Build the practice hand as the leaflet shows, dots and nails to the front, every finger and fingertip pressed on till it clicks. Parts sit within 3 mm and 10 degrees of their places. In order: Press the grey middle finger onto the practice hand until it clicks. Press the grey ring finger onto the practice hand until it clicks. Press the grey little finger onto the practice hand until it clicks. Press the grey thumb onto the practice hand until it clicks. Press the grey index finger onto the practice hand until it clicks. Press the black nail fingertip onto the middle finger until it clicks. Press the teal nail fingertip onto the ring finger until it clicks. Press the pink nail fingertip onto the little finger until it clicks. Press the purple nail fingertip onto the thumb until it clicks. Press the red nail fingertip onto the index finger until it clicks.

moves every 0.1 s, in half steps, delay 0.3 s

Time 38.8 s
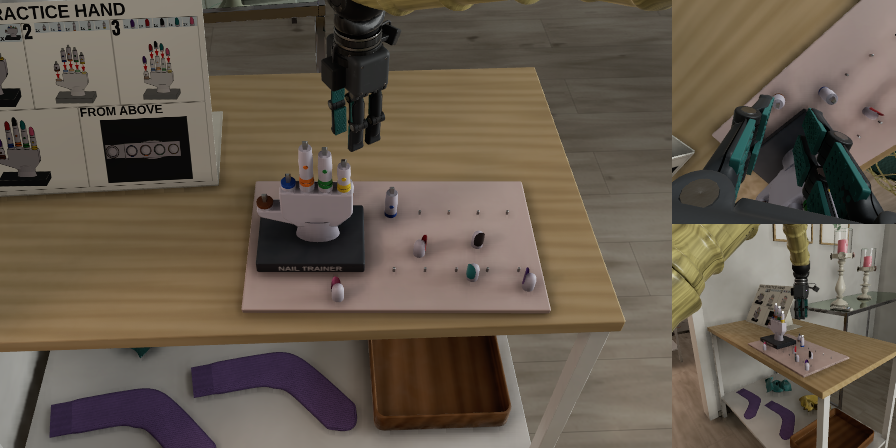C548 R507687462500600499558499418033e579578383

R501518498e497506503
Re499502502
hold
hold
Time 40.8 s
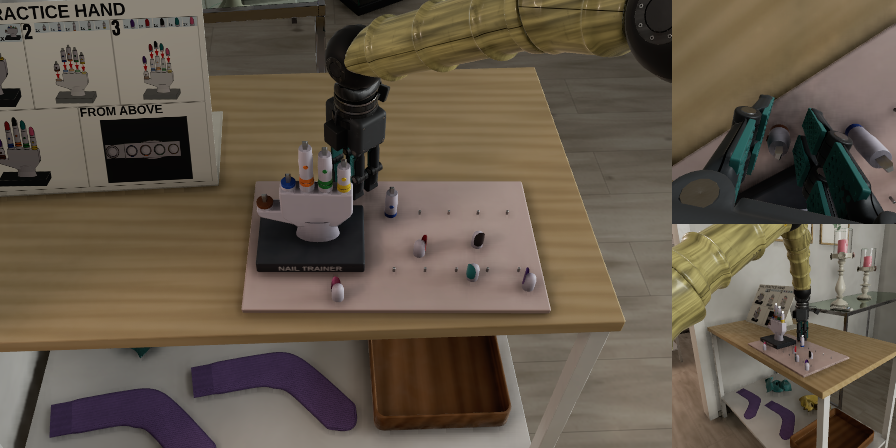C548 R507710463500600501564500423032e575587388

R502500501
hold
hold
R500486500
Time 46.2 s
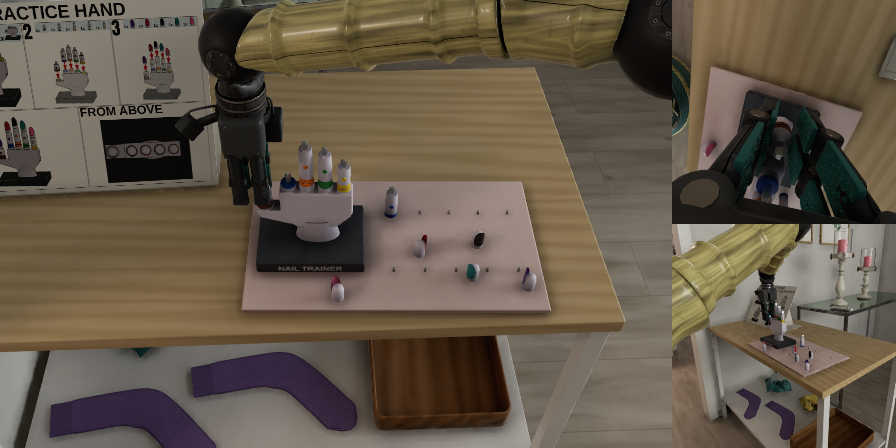C548 R470687436500600498501502600021e576594391

hold
R500494500500500500510
R500494500500500500509
hold
R499494502
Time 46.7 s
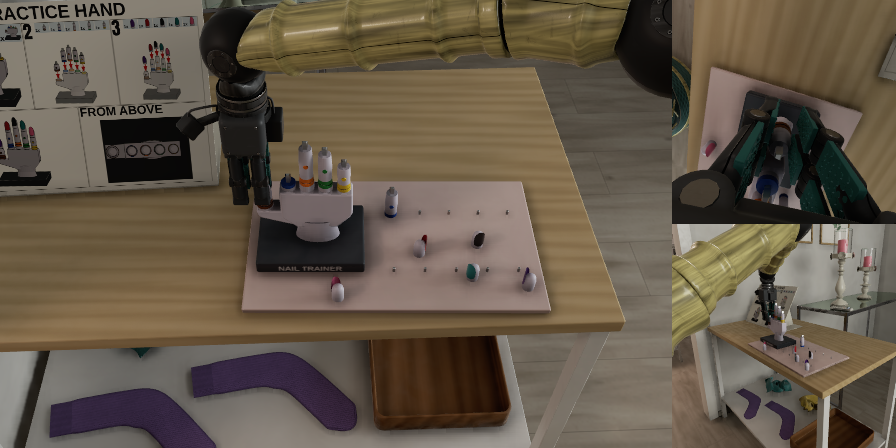C548 R470687436499600497501503600021e576593391

hold
hold
hold
hold
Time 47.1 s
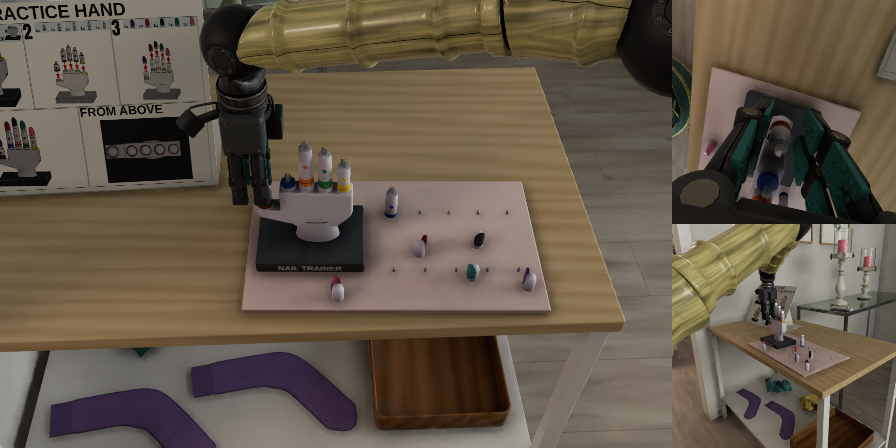C548 R470686436499600497501503600030e576593391

R501486498e506498502
R501470498e507492498
R502440501e509478490
R506416500e511466485
R520398504e524456483
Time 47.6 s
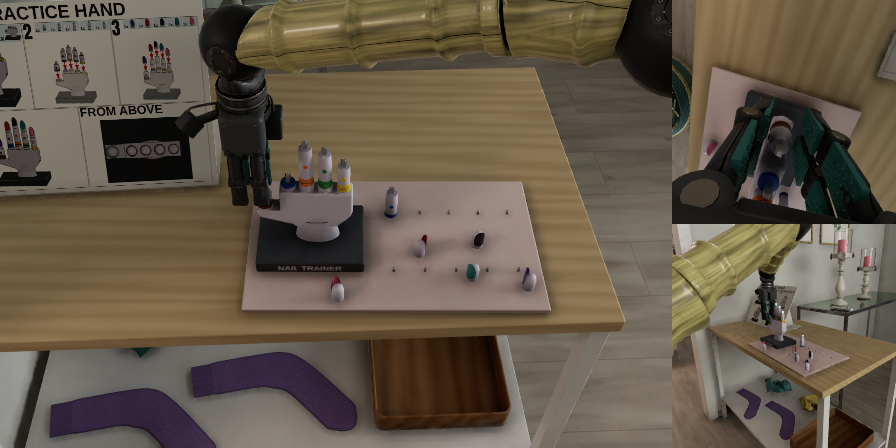C548 R470685436499600497501503600030e577593391

R541398511e538456485
R567414521502502501500e560460490
R588436526e577468495
R602468530501502498500e588480501
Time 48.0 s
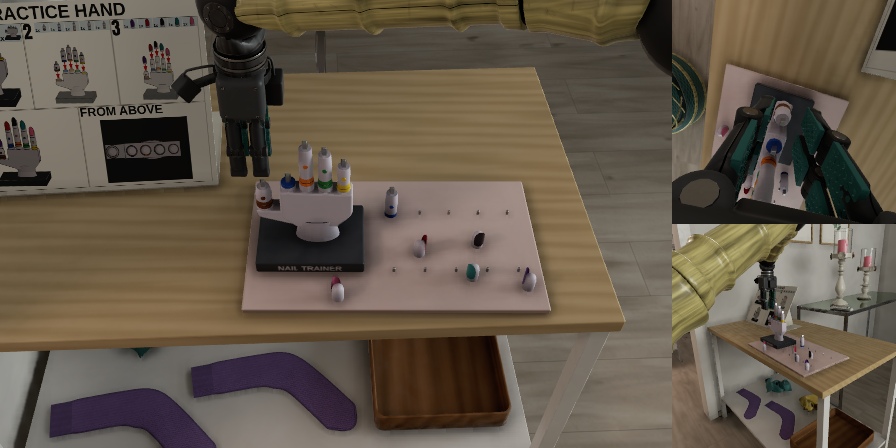C548 R473666436499600498501502600030e582584388

R609496533e591490506
R605530531501502498500e587502509
R598552529e580514511
R583574524e564524516
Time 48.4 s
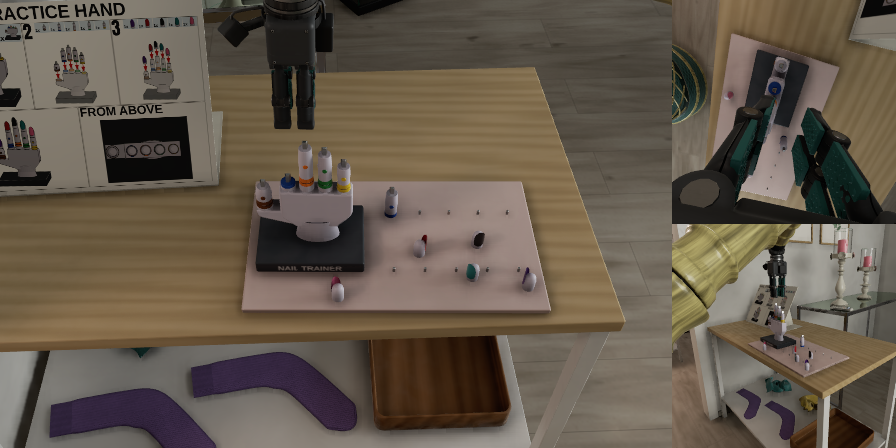C548 R492655442499600499502501600030e601579388

R567590521501502498500e549530518
R544604514e529536522
R527610509e512540523
R511600504e500538521
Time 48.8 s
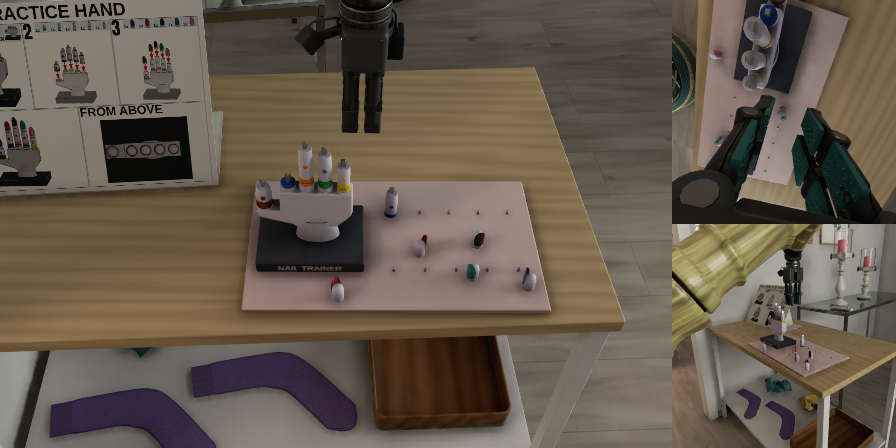C548 R512667448499600499503501600030e615583391

R502586501e493534517
R498560499e492524512
R498536499
R501514498
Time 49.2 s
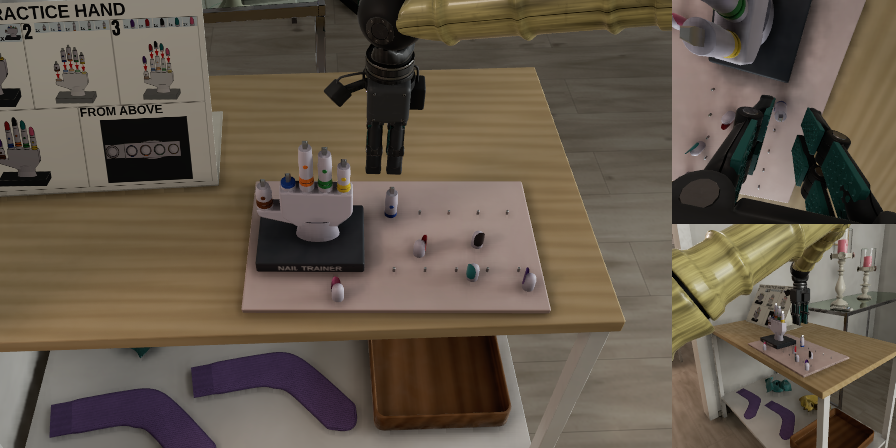C548 R517690450500600499504501600030e616592396

R501504498
hold
hold
hold
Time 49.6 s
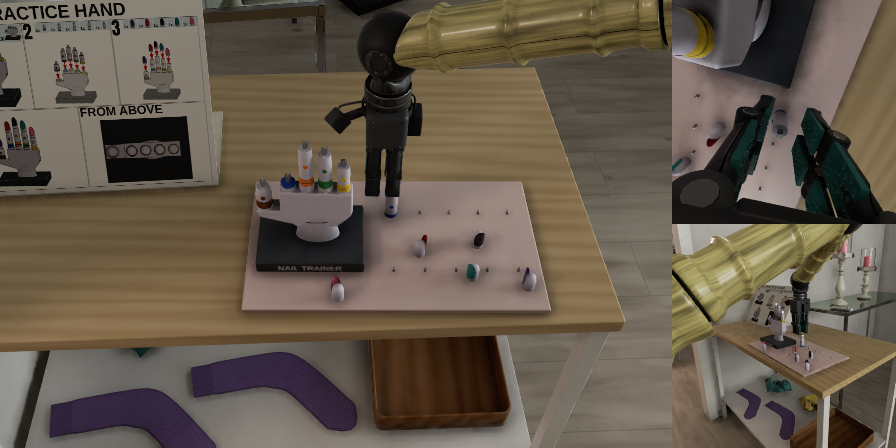C548 R517697450500600500504500600030e615593397

R498502499500496500500
R499508497500492500500
R499518497
R498522499
R498522499
R500520500
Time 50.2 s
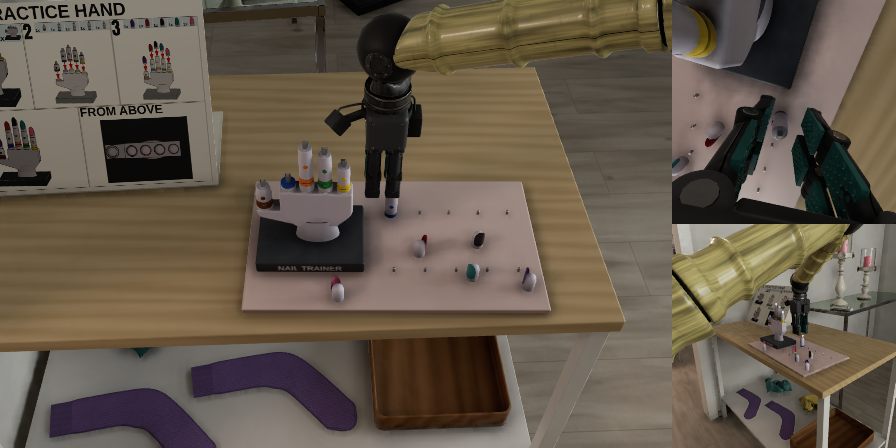C548 R517697450500600500501500600030e615594397

R500516500
R500512500
hold
R499502497
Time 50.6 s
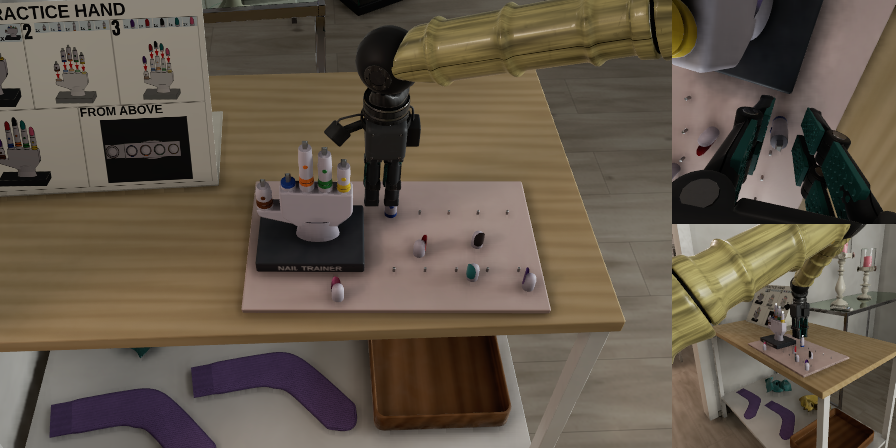C548 R517703450500600500500500600030e614596398

R499500497500500500470
hold
R500500500
hold
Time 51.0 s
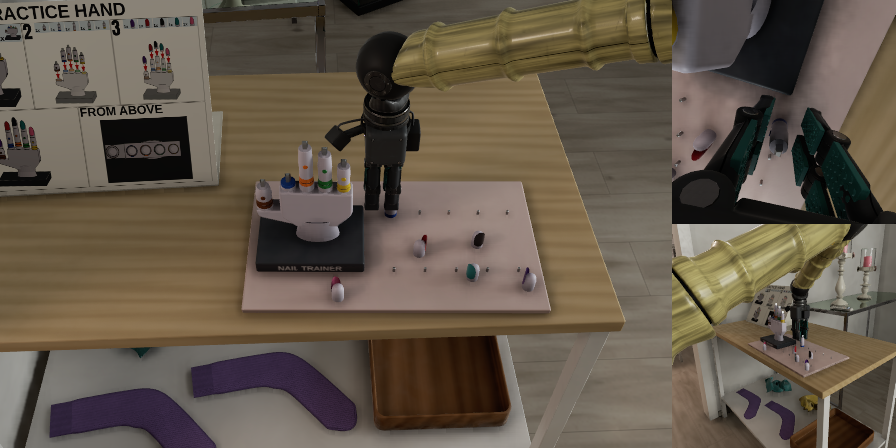C548 R516704450500600500500500600030e614596398

hold
hold
R500486500
R500466500e510490495
R499434497e514476488
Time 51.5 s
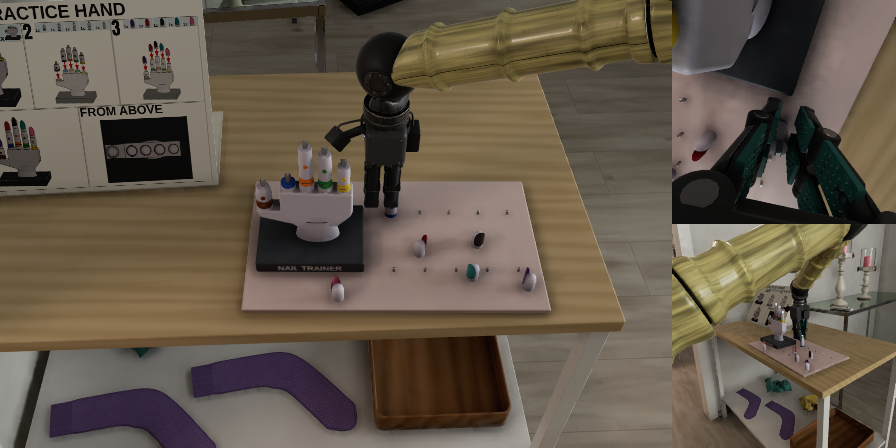C548 R517704450500600499500501600017e614596398

R499410497e512464483
R485390493e503456478
R472386489e489456475
R457388484e472458476
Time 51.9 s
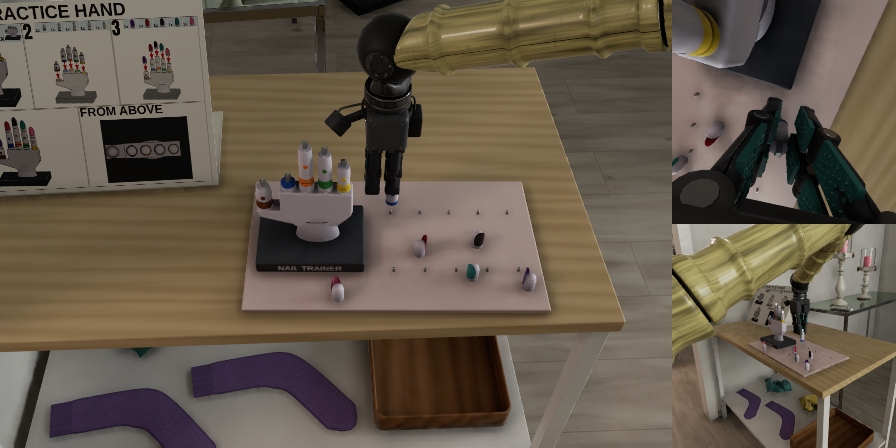C548 R517691450500600500500500600017e616592396

R443392480498500499500e463462478
R435396475e452464478
R429404473e446468479
R423408471e438472478
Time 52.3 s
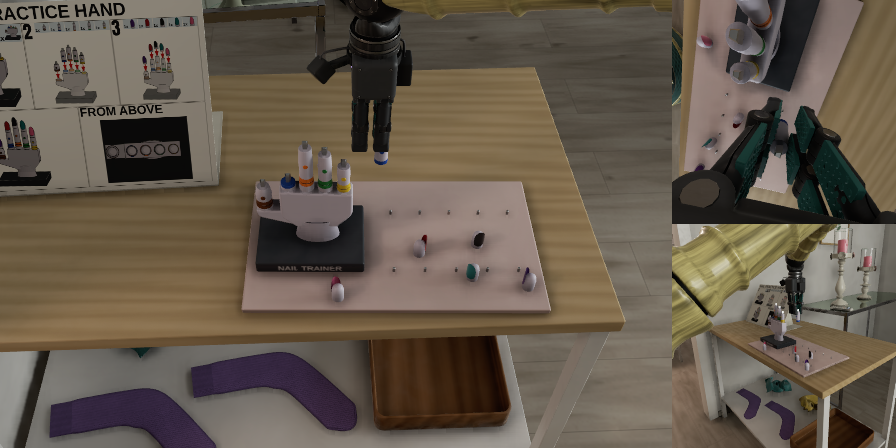C548 R508667447500600499500501600017e611582391

R419416470497500501500
R419430470
R423446471
R440476477
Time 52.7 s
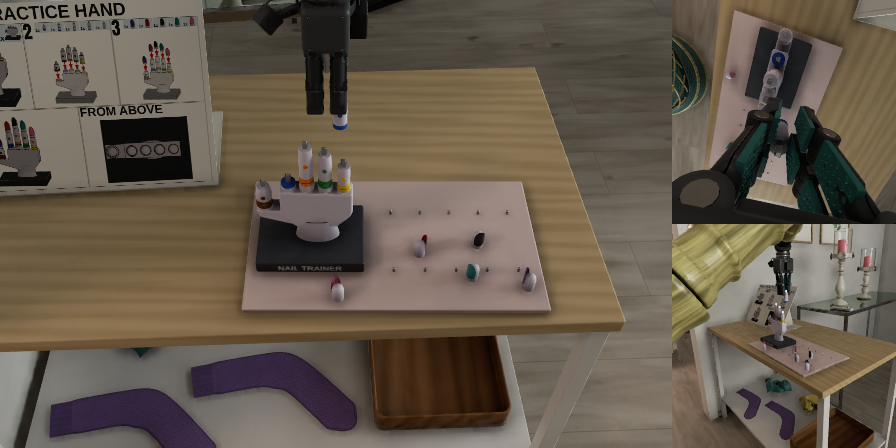C548 R492647441500600498500502600017e599576386

R459510485
R480554496e488522513
R494584500e501532523
R500596500e503534524
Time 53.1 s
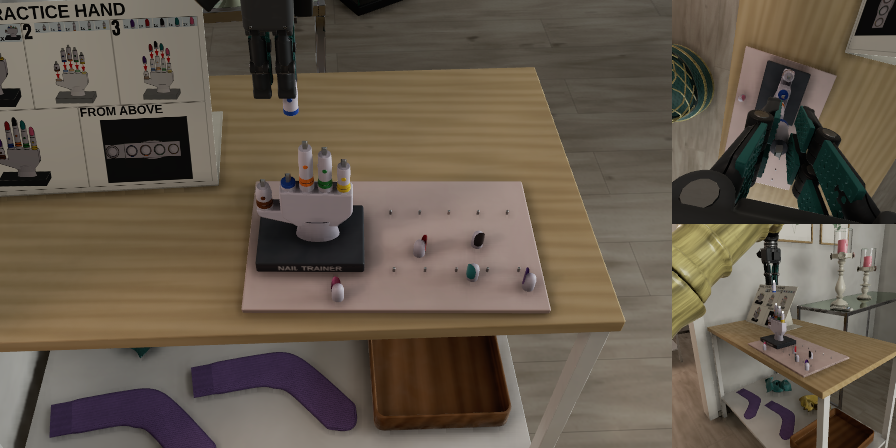C548 R479642436500600498500502600017e587575383

R500588500e500530519
R501564498
R500538500
R502516501
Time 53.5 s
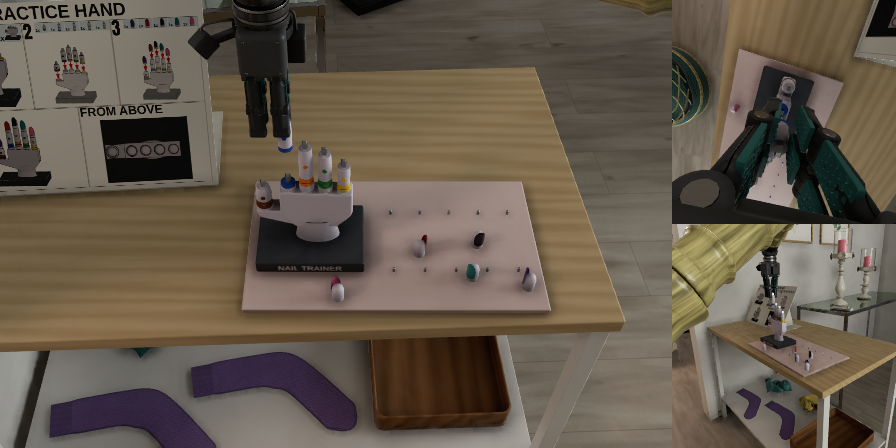C548 R478660436500600498500502600017e586582387

hold
R500500500
hold
hold
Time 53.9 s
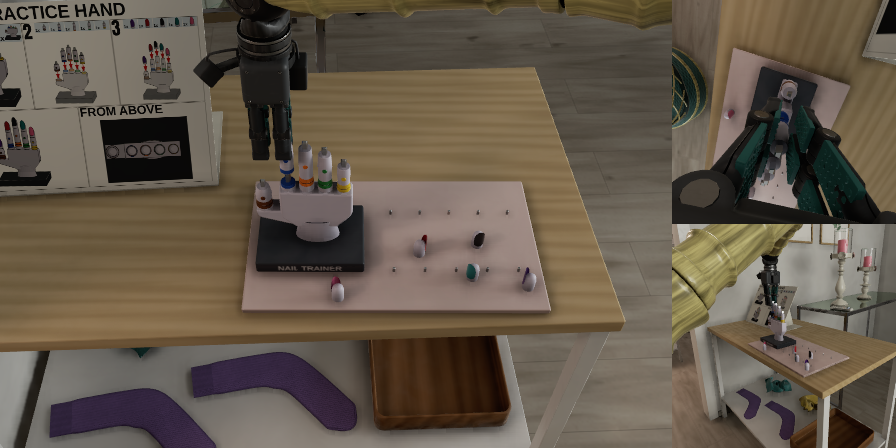C548 R478666436499600498500502600017e586583388

R500504500
R500508500
R500508500
R500508500
R500508500
R500510500
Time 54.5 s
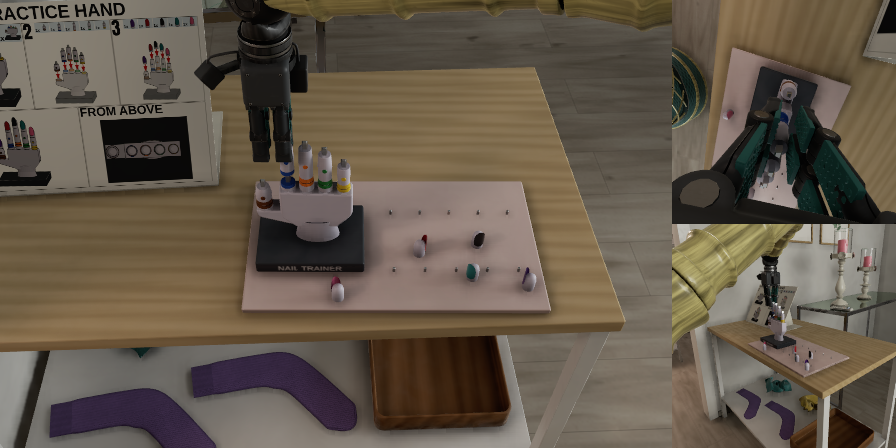C548 R478667436499600498500502600017e586584388

R500512500
R498514499
R498516499
R501516498
